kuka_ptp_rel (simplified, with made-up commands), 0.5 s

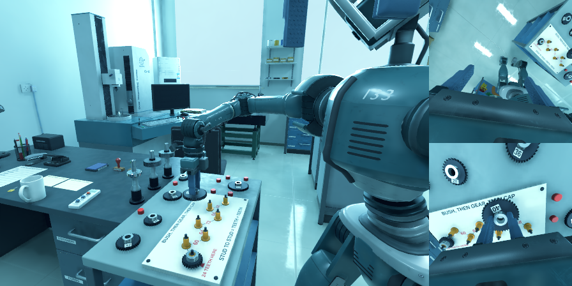R joints 83 63 -95 109 -97 81 -107, 425 -296 93, 0 0 -100, -45 -89 0, 28. L joints -11 140 46 96 144 -103 40, 342 239 492, 0 0 -100, 0 -100 0, 110. Torso joints 419. Base. Camera 462 427 445, -14 -96 -26, -99 14 0

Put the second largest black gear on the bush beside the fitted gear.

R: PTP_REL {A1 -0.70, A2 -20.32, A3 1.39, A4 -6.04, A5 -0.62, A6 2.66, A7 10.40}
R: GRIP(0.4)
